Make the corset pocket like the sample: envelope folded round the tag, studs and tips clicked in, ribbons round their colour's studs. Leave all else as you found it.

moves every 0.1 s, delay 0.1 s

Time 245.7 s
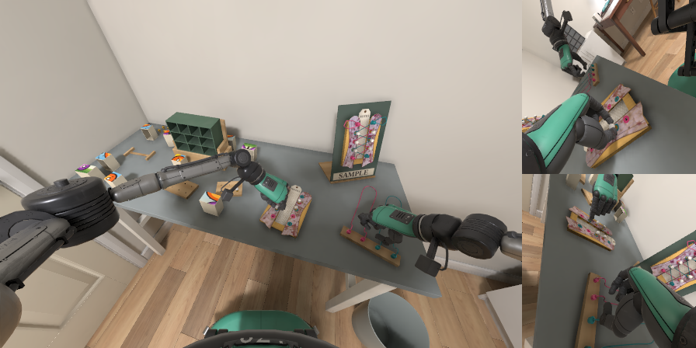C546 R577617309506599509444496583007t517531607i518563607m506543574r490540566l479539559e624528221 L509622334516598515413507548000t515463624i516441625m507455563r490457556l478458551e417560293 E500541

L500501500t500501500i500501500
Li500499500
Lt500501500i500498500
Lt500501500
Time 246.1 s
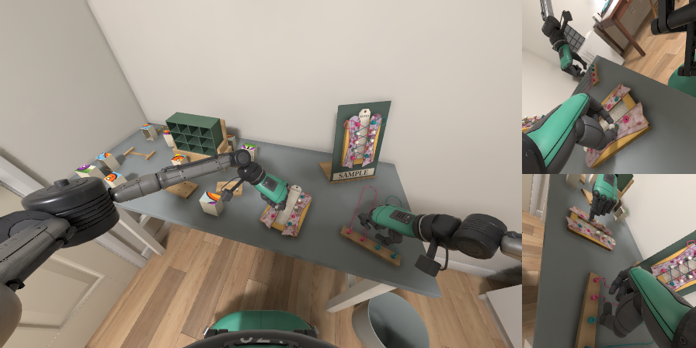C546 R577617309506599509444496583007t517531607i518563607m506543574r490540566l479539559e624528221 L509623334516598515413507548003t515465624i516439625m507455563r490457556l478458551e417560293 E500541

hold
hold
Lt500502500m500500502r500501502l500501501
L500498500t500503500m500502504r500501504
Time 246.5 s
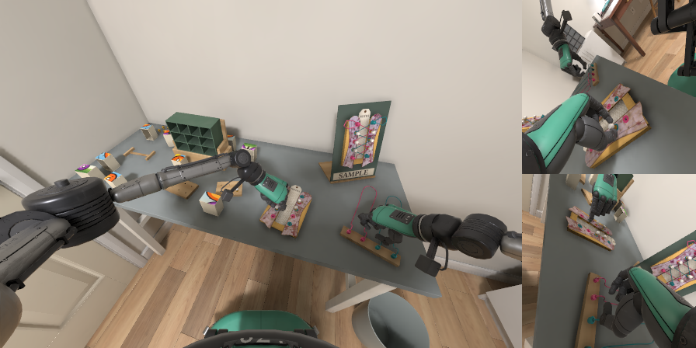C546 R577617309506599509444496583007t517531607i518563607m506543574r490540566l479539559e624528221 L509623334516598515413507548005t515466624i516438625m507455563r490458556l478459551e417560293 E500541

L500494500t500503500i499499500m500501507r500501503l501502505
L500490501497501503500m500500504r500501506l501501504
L501489502492501507500m500502504
L503492501491501507500t500501500m500501504r500501505l500500502
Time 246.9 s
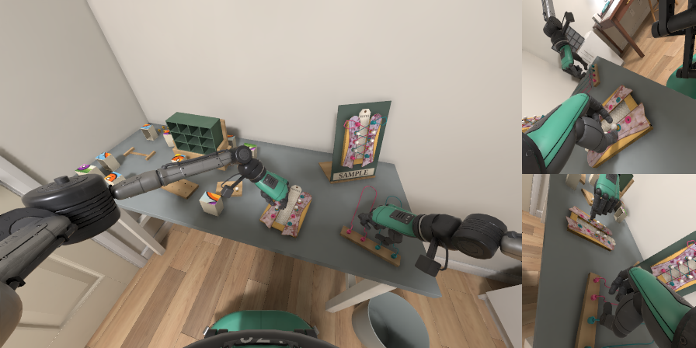C546 R577617309506599509444496583007t517531607i518563607m506543574r490540566l479539559e624528221 L509619335511599508413505549007t515469624i515437625m507457570r490459563l479460556e420558295 E500541

L502496501r500500502
Lr500500502l500500502
Lm499499502
Ll500500502
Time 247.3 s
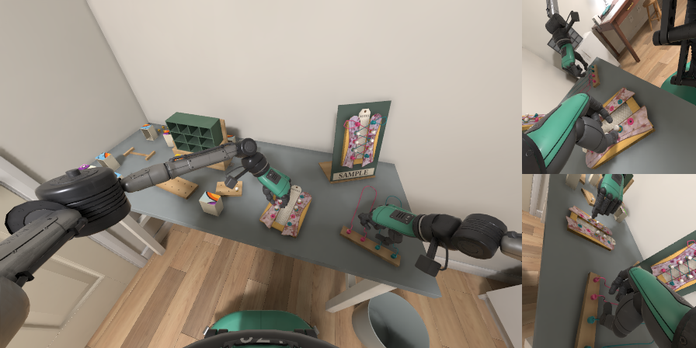C546 R577617309506599509444496583007t517531607i518563607m506543574r490540566l479539559e624528221 L509619335509599505413505549007t515469624i515437625m507457573r490460566l478460558e422557296 E500541

hold
Lt500499500i500502500
L500500499t500496500i500504500
L500500499
L500501499t500497500i500505500
